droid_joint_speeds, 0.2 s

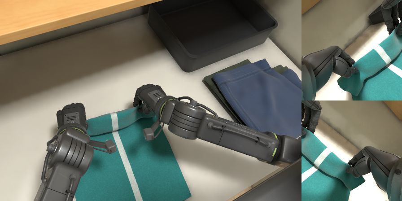R joints 3 20 -44 108 -24 -57 59, 458 -57 70, 30 9 -95, 95 -1 30, 4, tips 13 27 105, 18 44 106, 2 44 108, -11 42 104, -24 40 91. L joints 5 30 -39 107 0 -42 40, 477 97 70, 26 -17 -95, -92 25 -30, 2, tips 14 -27 104, 18 -43 106, 4 -41 107, -10 -39 103, -23 -40 91. Torso joints 840. Base. Camera 130 184 737, 41 -35 -84, -49 -87 13

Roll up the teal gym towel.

[-0.42, -0.03, -0.03, -0.03, -1.21, 0.43, 0.72, 1.00, 0.000, 0.000, 0.000, 0.000, 0.000, 0.000, 0.000, 0.000, 0.000, 0.000, 0.000, 0.000, 0.000, 0.000, 0.000, -0.71, -0.26, 0.44, 0.06, -0.96, 0.81, 0.26, 1.00, 0.000, 0.000, 0.000, 0.000, 0.000, 0.000, 0.000, 0.000, 0.000, 0.000, 0.000, 0.000, 0.000, 0.000, 0.000, -0.002, 0.000, 0.000, 0.00]
